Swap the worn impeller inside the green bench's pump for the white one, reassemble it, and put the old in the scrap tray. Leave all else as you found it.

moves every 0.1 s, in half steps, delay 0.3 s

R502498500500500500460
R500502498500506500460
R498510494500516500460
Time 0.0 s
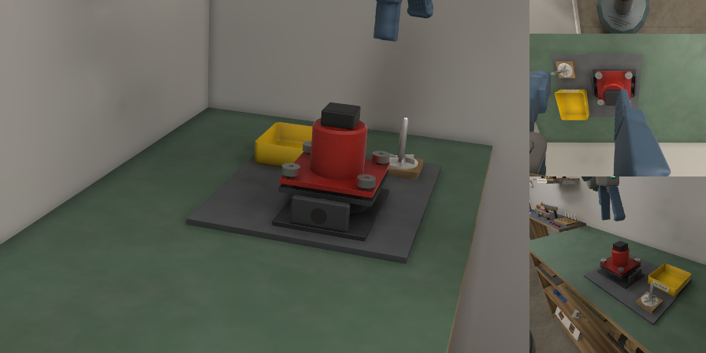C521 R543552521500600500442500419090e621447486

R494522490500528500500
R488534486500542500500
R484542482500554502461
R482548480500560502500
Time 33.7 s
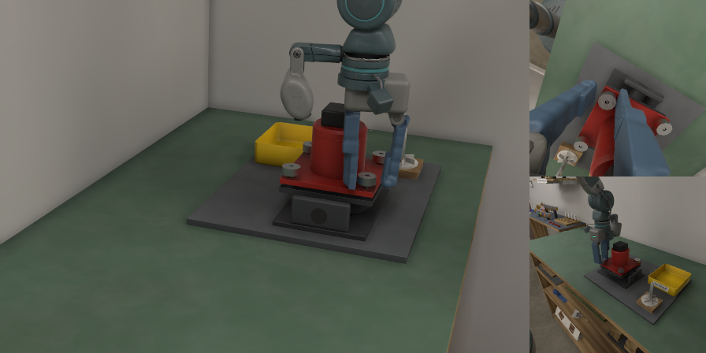C521 R535602511501600499401501517034e593464492

R512498488500396498500
R514498490500392500500
R516498492498392500500
R516498494500394498500
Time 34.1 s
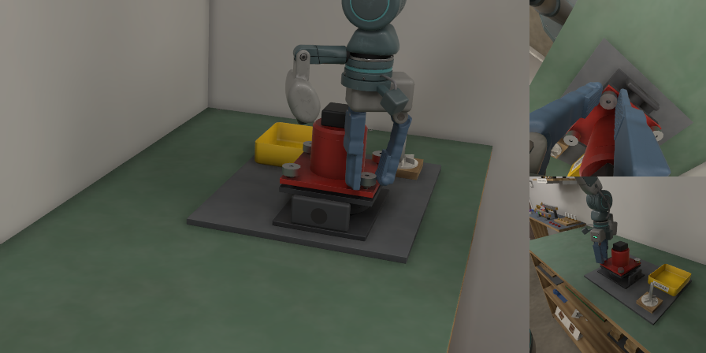C521 R536602510500600500402500480025e594464491

R516498498500394498500
R516498500500400498510
R512498498500438498509
R506498496500484498500
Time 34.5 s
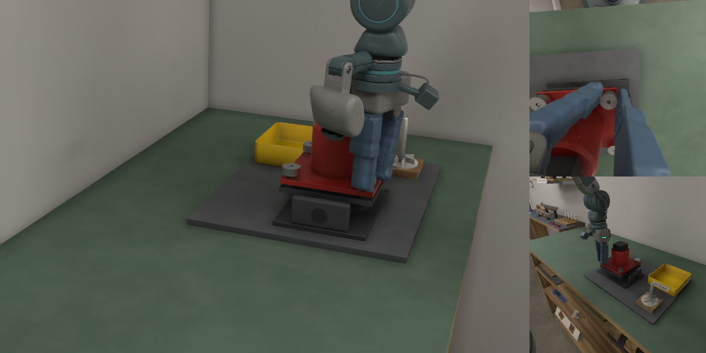C521 R538602509499600500445500416025e595462490

R496498496500540498500
R490498498502584500500
R488498502502604500500
R488496506500606500500
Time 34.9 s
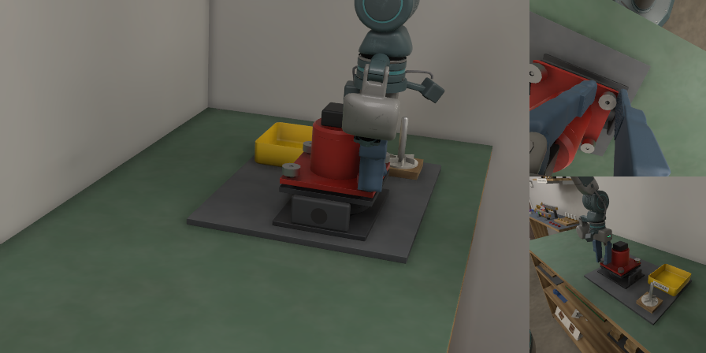C521 R540602508500600500475500403034e596462490

R490496510500606500500
R492498510500606500500
R494498512500606502500
R496498512500600502500
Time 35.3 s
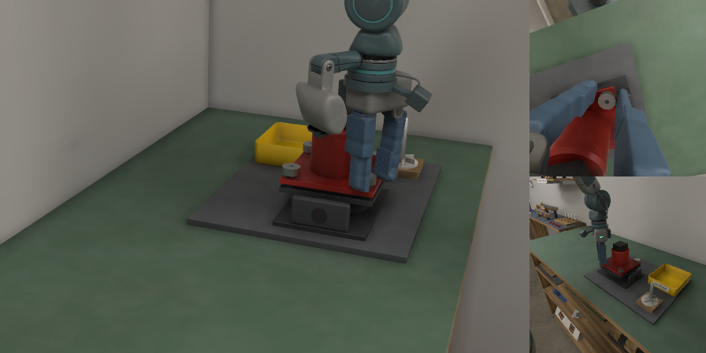C521 R536602509500600500416500446034e594463490

R500498508500562500500
R502496504500522500500
hold
hold
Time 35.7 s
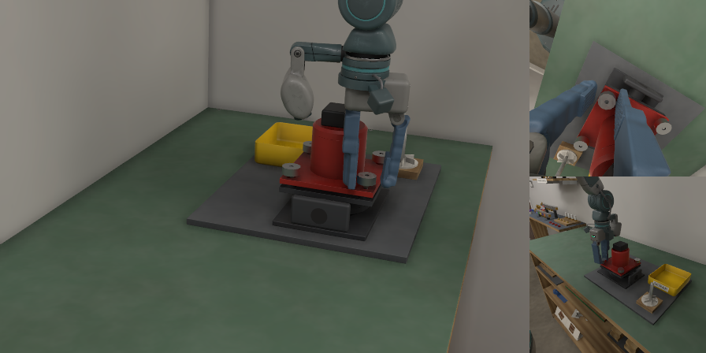C521 R535602511500600500401500517034e593464492

R506498498500500500466
R508498498500492500500
R508498494500456500500
R510498492500418500500
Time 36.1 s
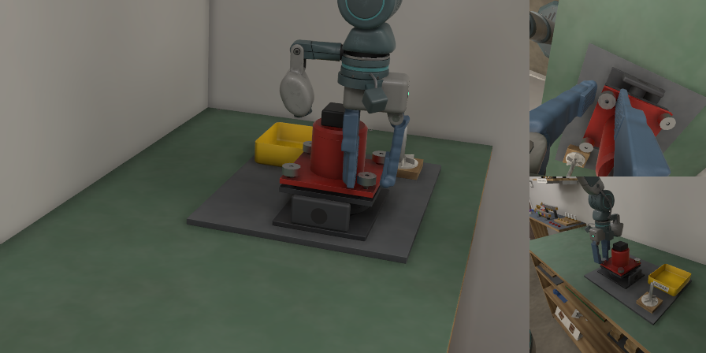C521 R535602512500600500402500520034e593464492

R512498490500398500500
R514498492500394500500
R514498494500394500500
R516498496500394498500
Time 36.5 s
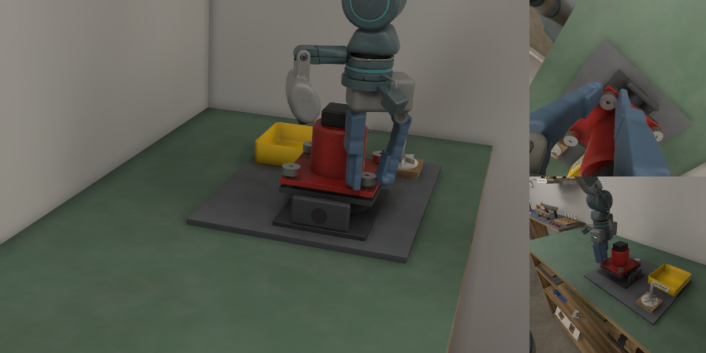C521 R536602510500600500402500480025e594464491

R516498498500394498500
R516498500500400498510
R510498498500438500509
R504498496500484500500
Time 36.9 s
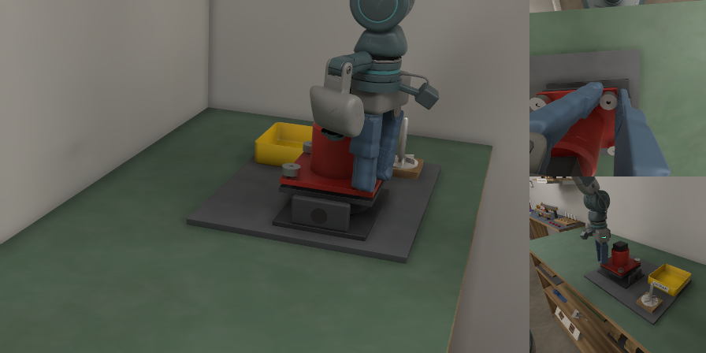C521 R538602509500600500445500416025e595463491

R496498496502540498500
R490498500502584498500
R488498502500604500500
R488496506500606502500
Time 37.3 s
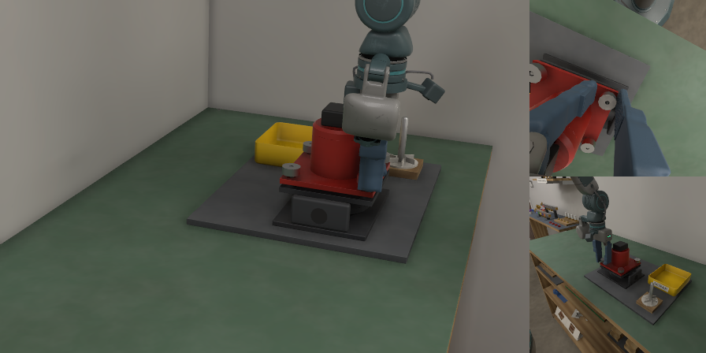C521 R539602508500600500475500403034e596462490

R490496508500606502500
R492498510500606500500
R494498514500606500500
R496498514500598500466
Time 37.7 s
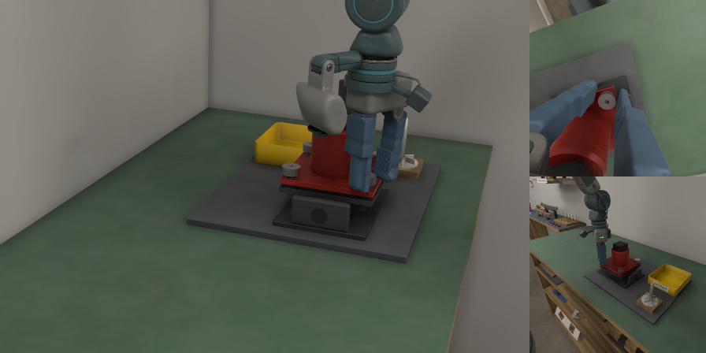C521 R536602509500600500416500446034e594463490

R504496508500562502500
R508496500500516502500
R508496494500460500500
R510496490500416500500
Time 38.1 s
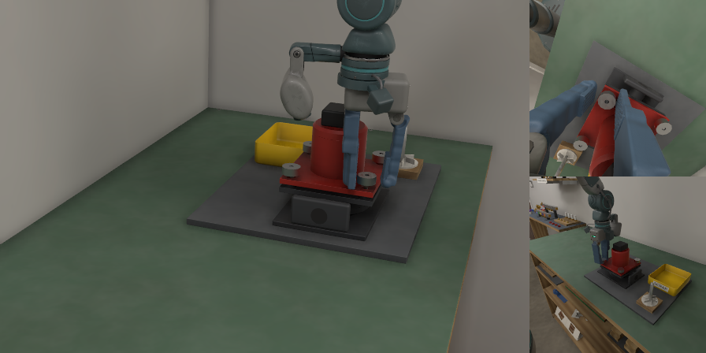C521 R535602512500600500401501516033e593464492

R512496490500396500500
R514496490500394498500
R516496492500394498500
R516496496500394500500
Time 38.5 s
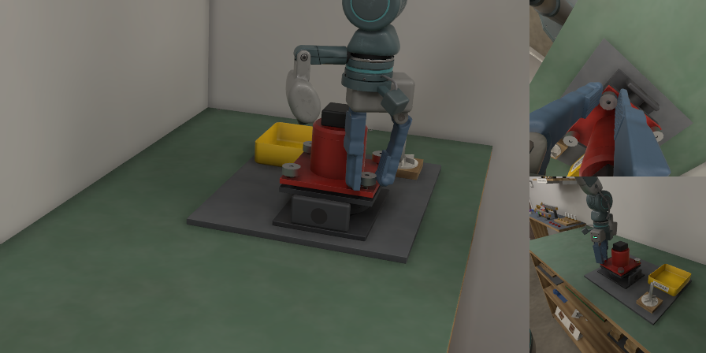C521 R536602510499600500402499480025e594464491

R516496498500392498500
R516496500502400498510
R512496498500438500509
R504496496500484500500
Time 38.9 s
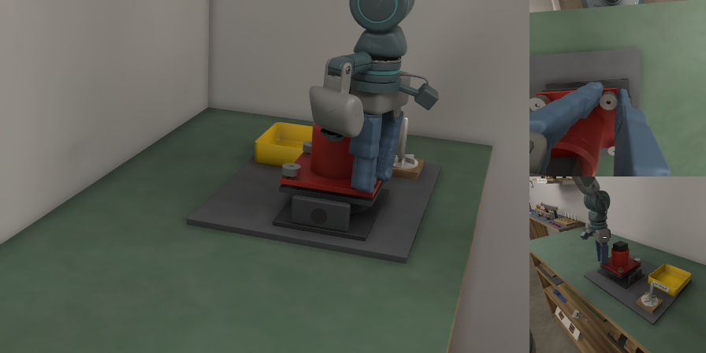C521 R538602509499600500445499417025e595463491

R496498496500540500500
R490498498500584498500
R488498502500604500500
R488498506500606500500
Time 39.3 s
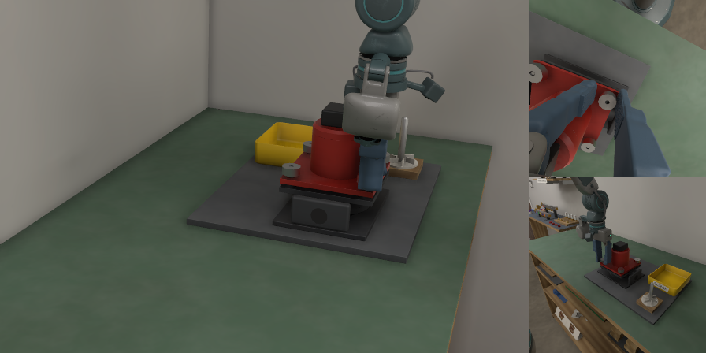C521 R539602508500600500475500403034e596462490

R490498508500606500500
R492498512500606500500
R494496514500606502500
R498496512500598502466
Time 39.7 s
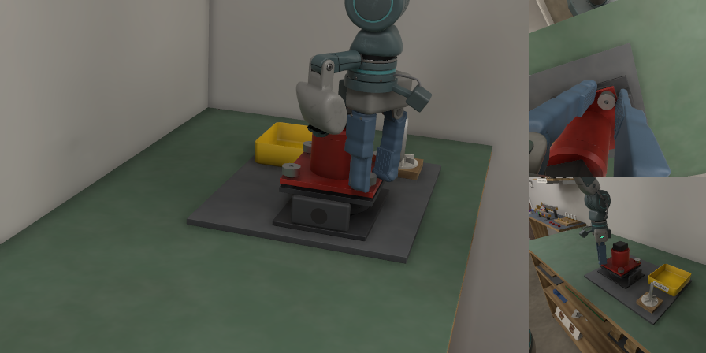C521 R536602509500600500416500446034e594463490

R504496506500562500500
R508498502500516500500
R508498496502460500500
R510498492502416500500
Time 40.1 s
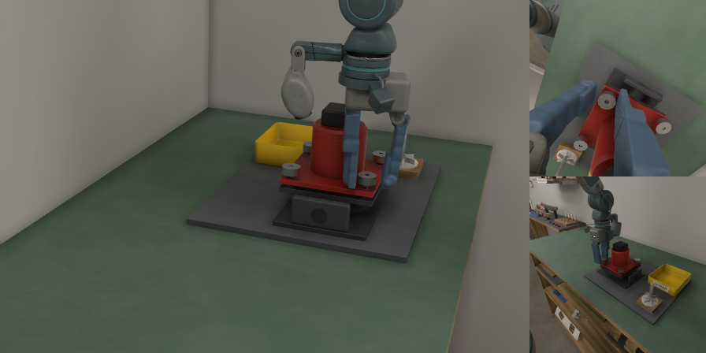C521 R535602511500600500401500516034e594464492

R512498490500396500500
R512498492500392500500
R514498494500392500500
R514498496500394500500
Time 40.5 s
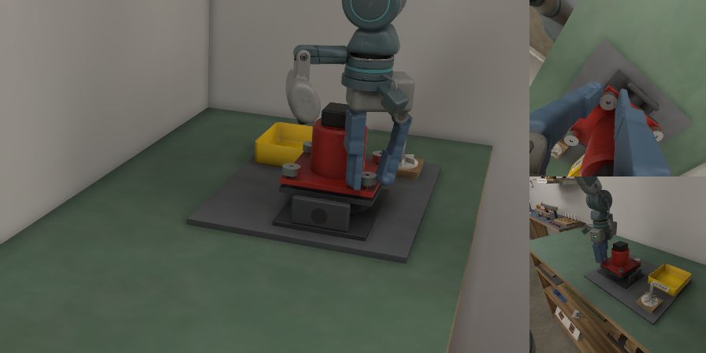C521 R536602510500600500402500480025e594464491

R516498498500394498500
R514496500500400498500
R510494502500438500500
R506490502500478500500
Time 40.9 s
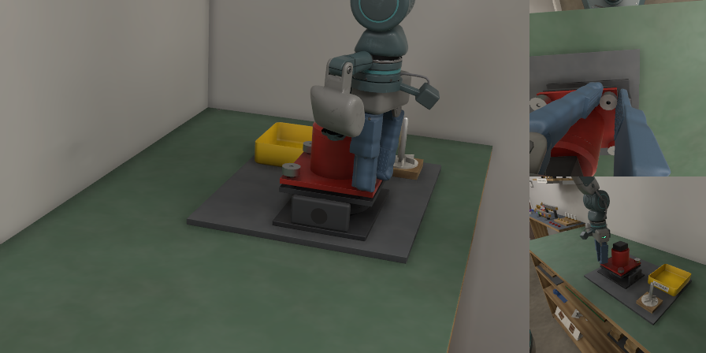C521 R538602509500600500445500416025e595462490

hold
R502496500500500500500
R502498500
hold
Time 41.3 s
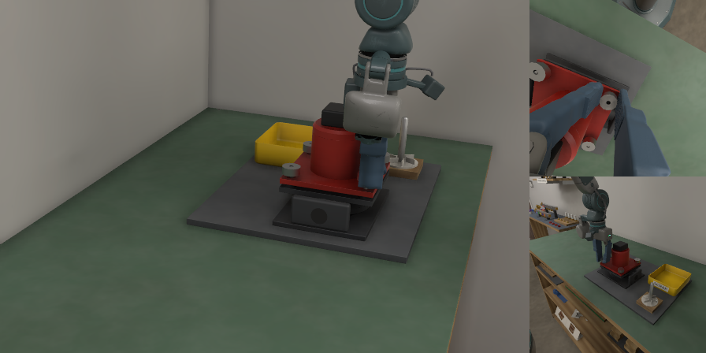C521 R540601509500600500480500402025e596462490

R502494500
R502482500
R504466500
R504452498500502500500
R508448494500506500500
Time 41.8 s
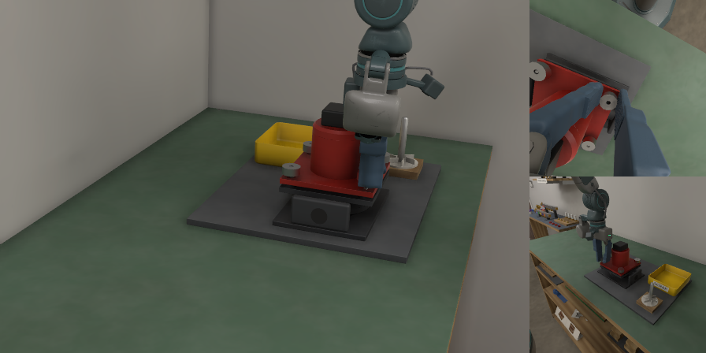C521 R540601509500600500480500402025e596461490

R514474480500516500500
R520508468500528500500
R523538460500536500500
R525558458500536500500
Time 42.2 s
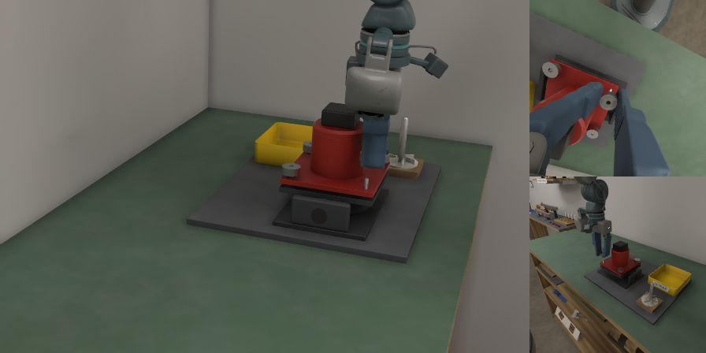C521 R540592508500600500478500403025e602457488

R523574466500528500500
R516582478500520500500
R510574490
R504560496
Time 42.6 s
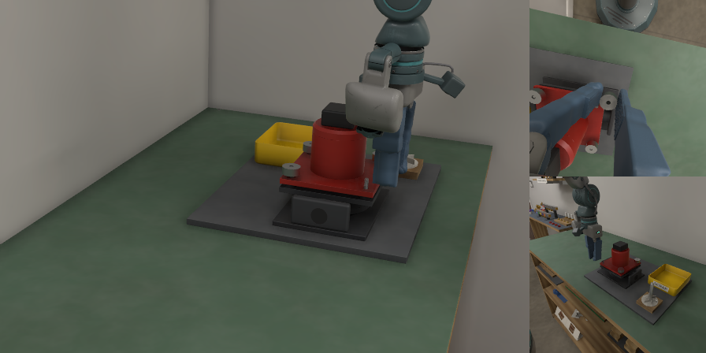C521 R544599501500600500456501410025e599458486

R502540500500500502500
R504524500
R504510500
hold
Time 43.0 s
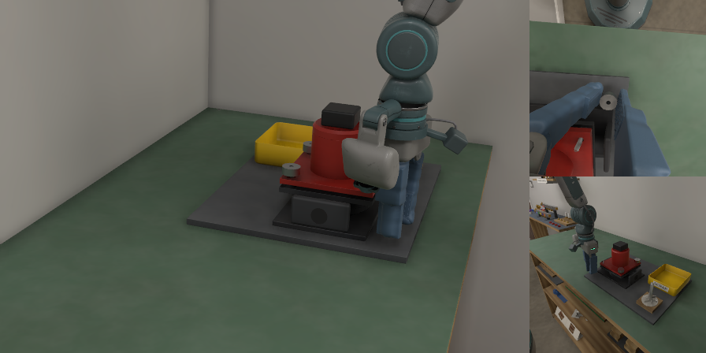C521 R546615497501600500448501415025e589466487

hold
R502500502498500500512
hold
hold
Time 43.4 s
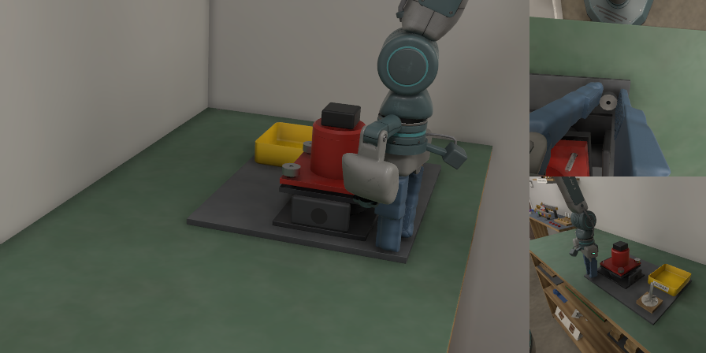C521 R546619497500600501448501415025e587469487

R502498500
R502496498
R500494496
R500492496
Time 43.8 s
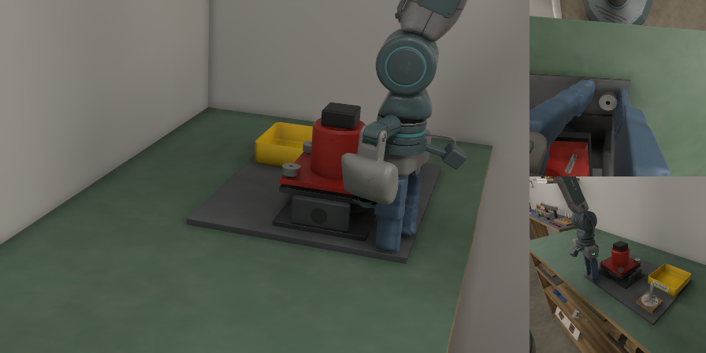C521 R546619498500600500448500415037e587469488

hold
R502496500
hold
hold
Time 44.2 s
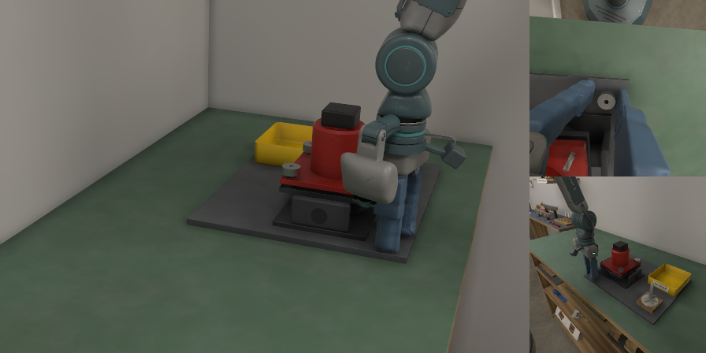C521 R546618497500600500448500415037e587468487

R502480500
R502460500
R504434500
R504416500
R504400500
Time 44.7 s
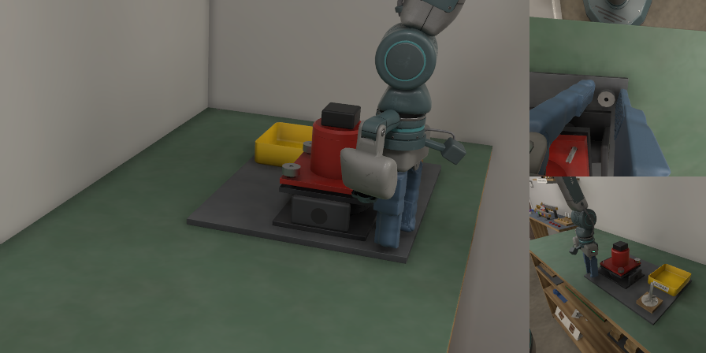C521 R546616497500600500448500415037e588468487

R502394502
R500396504500504500500
R496404512500508500503
R484422532500520500500
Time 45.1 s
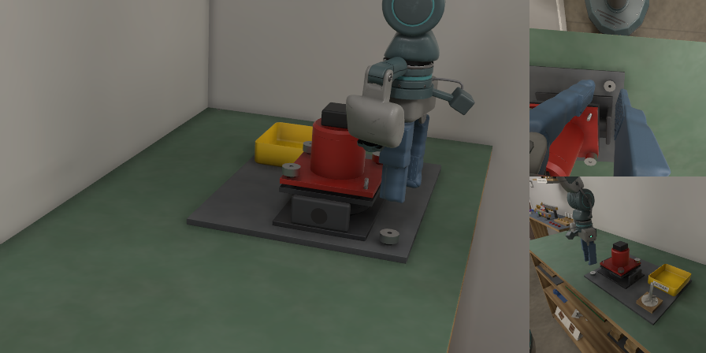C521 R546598497500600500448500415037e600458484

R471440554500534498500
R459462573500548498500
R451478587500556500500
R449484593500560500500
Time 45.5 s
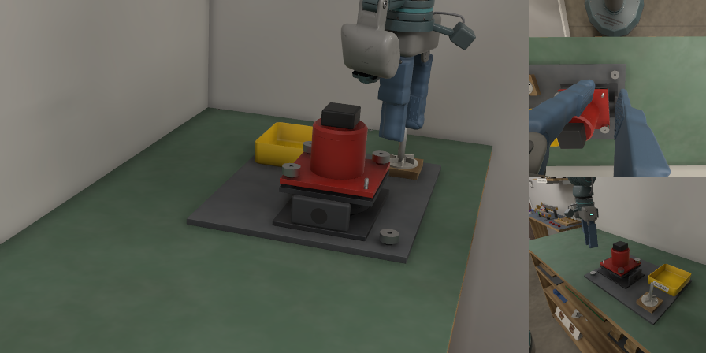C521 R543579501499600500439500421040e612450482

R449484595502560500500
R449484593502560500500
R449484591502560502500
R451484587502556502500
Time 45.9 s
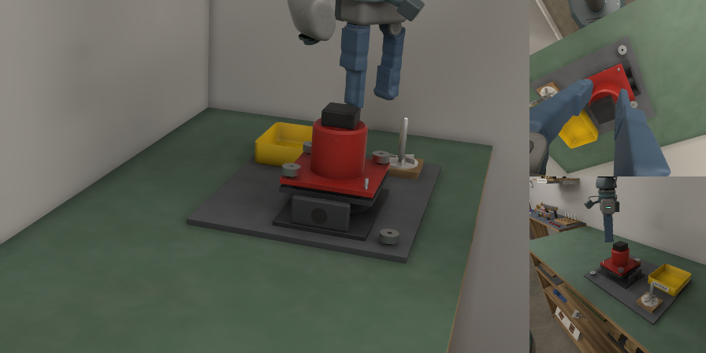C521 R532574520501600499412500453040e606455490

R455486579502550502500
R465496565502542502500
R475508548502532502500
R488520526502518500500
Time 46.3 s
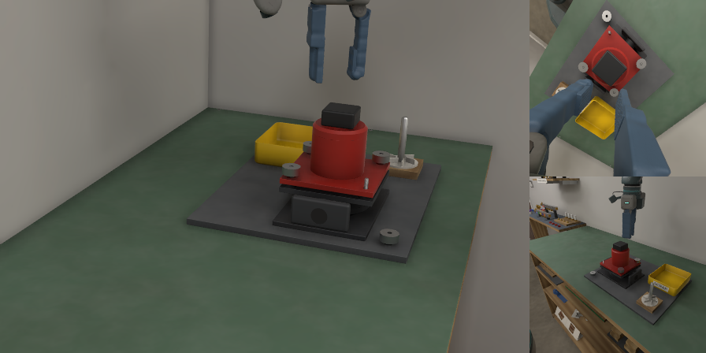C521 R521571539501600500400501494040e598463500

R496528508
R500520500
hold
R502496498500500502500
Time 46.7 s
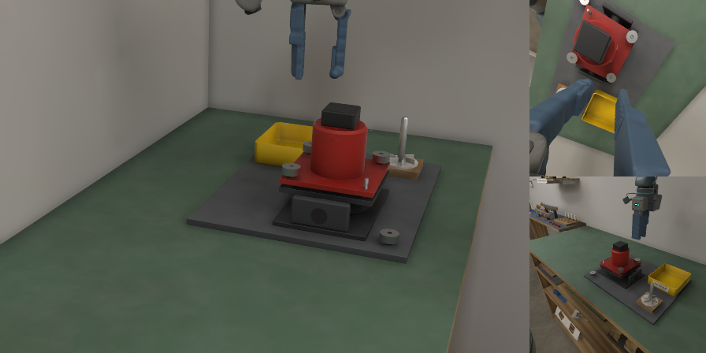C521 R516574548501600500401501514040e593470506

hold
hold
R506518500
R508542500
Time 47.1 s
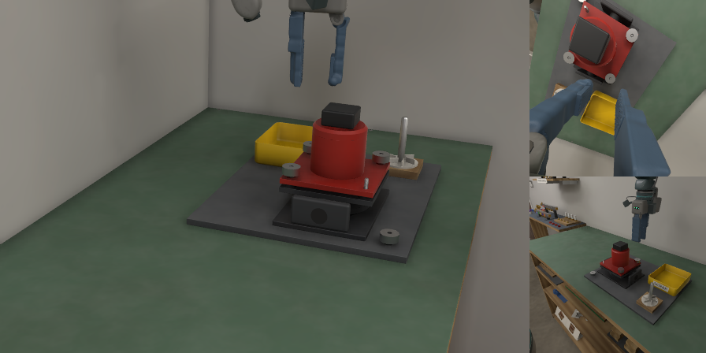C521 R516576548500600500401500514040e592471506

R506566502
R504578500
R502582500
R502574498
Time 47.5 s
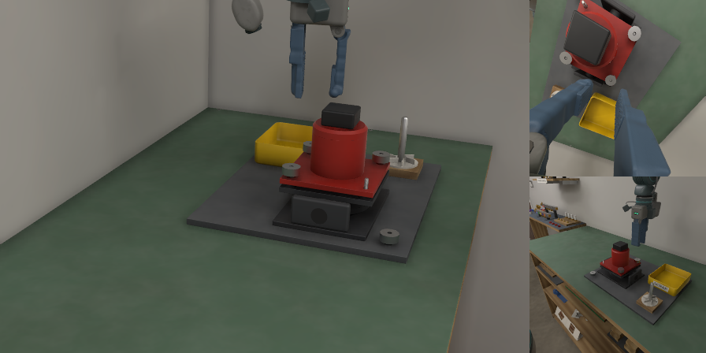C521 R517582548500600500401500514040e591472507

R502556500
R502536500
R504516500
hold
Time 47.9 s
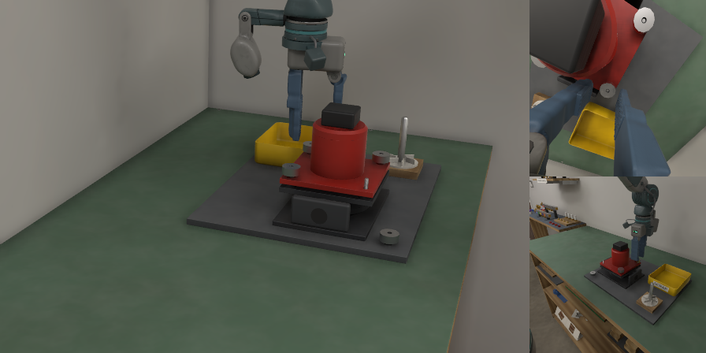C521 R517599548500600500401500514040e586479510

hold
hold
R508498496500500500460
R512498494500492500500
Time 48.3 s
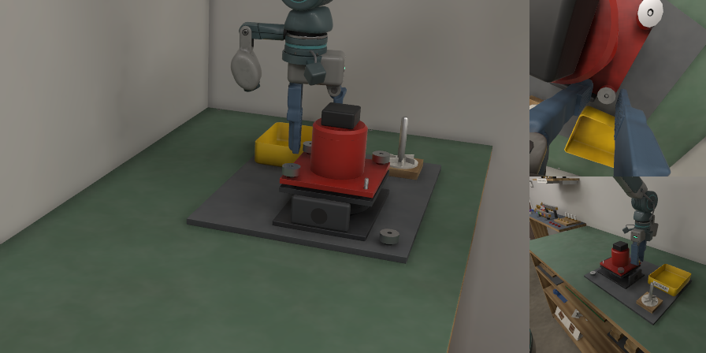C521 R517603549500600500401500514040e585482511

R510498492500456500500
R504498490500418500500
R506498486500400500500
R508496486500396500500
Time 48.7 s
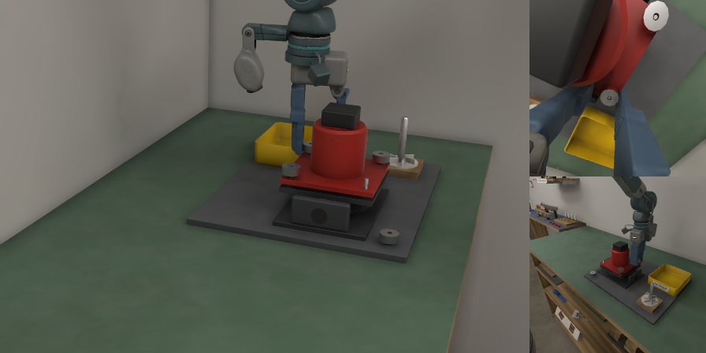C521 R518603548500600500400500508032e585481510

R510496488500394498500
R512496488500400498510
R508496490500438498500
R504496492500484498500
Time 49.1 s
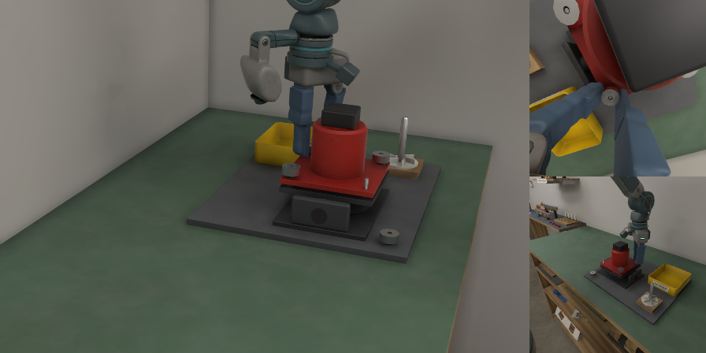C521 R519603546499600500421499439024e586480509

R496496500500534498500
R492498508500570500500
R492500514500586500500
R496498516500588500500
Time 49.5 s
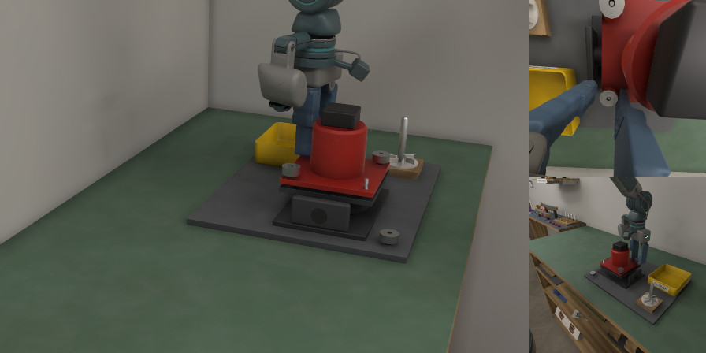C521 R519603544500600500445500416034e586479509

R500498514500588500500
R502496514500588500500
R506496516500588500500
R508498514502582500500
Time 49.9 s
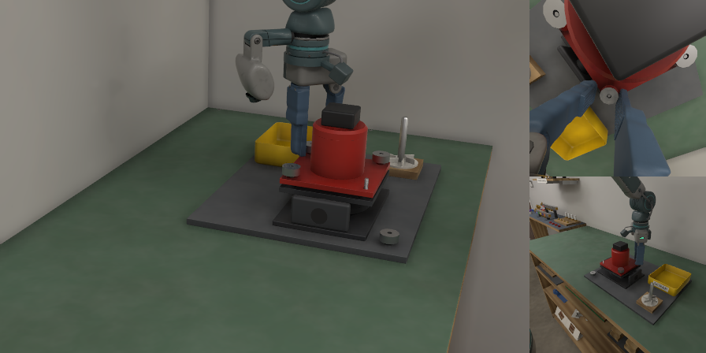C521 R518603547500600500407500464034e585481510

R506498508502552500500
R504498502
R502498500500502502500
hold
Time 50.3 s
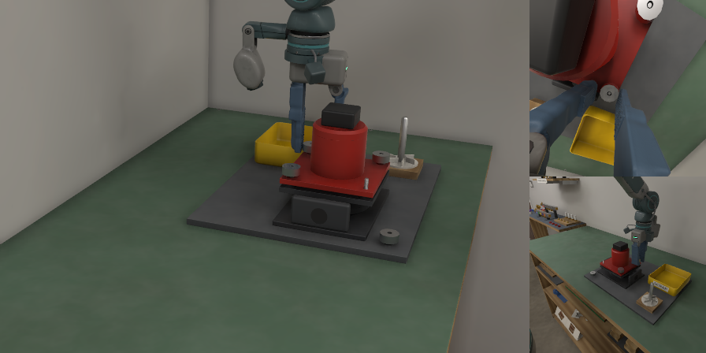C521 R518603550500600500403500524034e585482511

R502496500500500500500
hold
hold
R506498498500500500466
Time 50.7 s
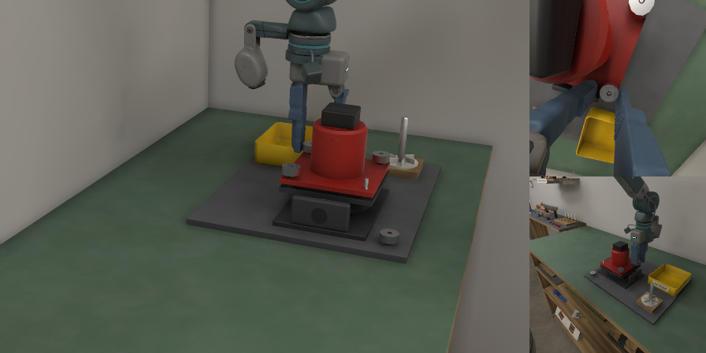C521 R518603550500600500404500527034e585481512

R508498496500492500500
R504496492500456500500
R498496488500418500500
R498496486500398500500
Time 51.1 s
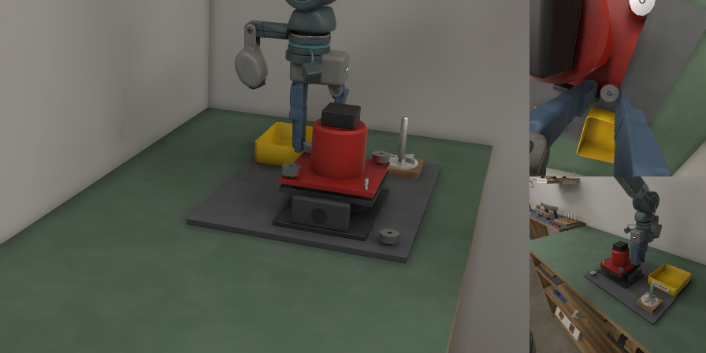C521 R519603550500600500404500527034e585481512

R500496484500392500500
R504496484500392498500
R506496484500392498500
R510496486500394498500
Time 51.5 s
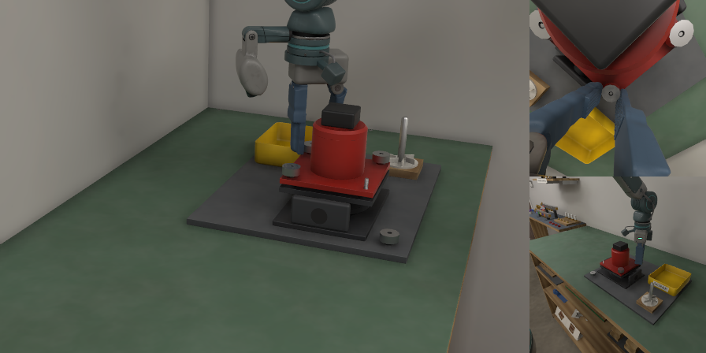C521 R518603548499600500405500469025e585481511

R510496488500400498510
R508496490500436498509
R506496492500482498500
R498498502500540500500
